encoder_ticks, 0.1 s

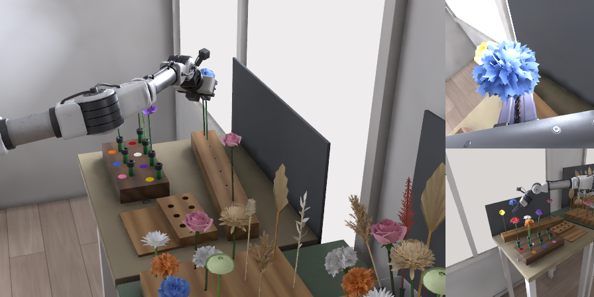R joints 4 102 -98 67 102 -37 1, 882 458 215, 38 66 -65, 88 -48 2, 4. Torso joints 663. Camera 678 -1294 927, 13 88 -45, 99 -14 1
2095,3204,928,2811,3205,1626,2061,4,663

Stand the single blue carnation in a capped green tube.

2152,3260,928,2924,3200,1635,2128,6,664
